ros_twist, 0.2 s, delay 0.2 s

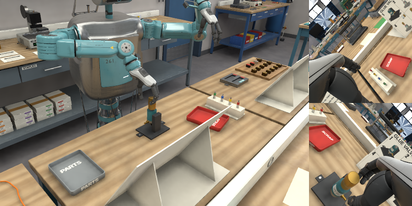R 545 -74 154, 0 0 -100, 94 35 0, 41, tips 15 19 124, 23 77 125, 7 74 126. L 449 346 338, 0 0 -100, -100 0 0, 96, tips 15 12 123, 21 -106 124, 4 -106 125. Base. Camera 1331 -608 660, -71 52 -48, 57 82 3

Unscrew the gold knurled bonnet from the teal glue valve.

right_twist: {linear: {x: 0.028, y: 0.012, z: -0.027}, angular: {x: 0.00, y: 0.00, z: 0.00}}
right_gripper: {position: 0.041}
right_thumb: {thumb_x: 0.000, thumb_y: 0.000, thumb_z: 0.000}
right_index: {index_x: -0.001, index_y: -0.008, index_z: 0.001}
right_middle: {middle_x: 0.000, middle_y: 0.000, middle_z: 0.000}
left_twist: {linear: {x: 0.000, y: 0.000, z: 0.000}, angular: {x: 0.00, y: 0.00, z: 0.00}}
left_gripper: {position: 0.096}
left_thumb: {thumb_x: 0.000, thumb_y: 0.000, thumb_z: 0.000}
left_index: {index_x: 0.000, index_y: 0.000, index_z: 0.000}
left_middle: {middle_x: 0.000, middle_y: 0.000, middle_z: 0.000}
cmd_vel: {linear: {x: 0.000, y: 0.000}, angular: {z: 0.00}}
